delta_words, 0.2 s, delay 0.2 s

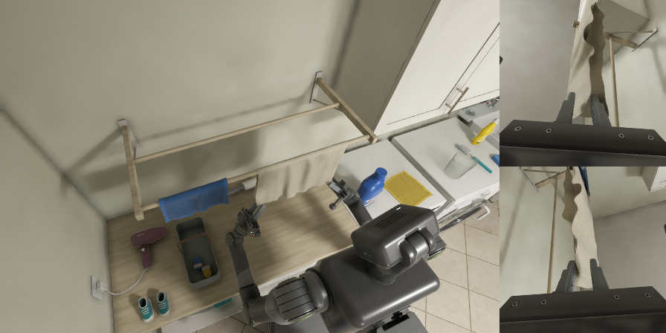R 350 986 676, -69 -72 -7, 35 -26 -90, 24. L 45 973 559, 55 -72 43, -35 27 90, 26. Camera 1360, 0 79 61, 100 0 0

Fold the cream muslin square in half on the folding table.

R right 0 tipaway 0 close 24 L right 0 tipaway 0 close 26
